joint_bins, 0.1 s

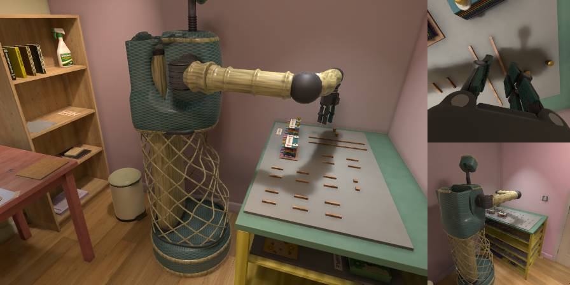R joints 90 17 85 89 -89 -86 -63, 753 108 132, -1 0 -100, 70 71 -1, 36. Torso joints 712. Base. Camera 469 -1342 632, -20 88 -43, 97 23 0

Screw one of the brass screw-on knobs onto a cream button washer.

128 119 128 114 129 128 112 81 128 128 128 128
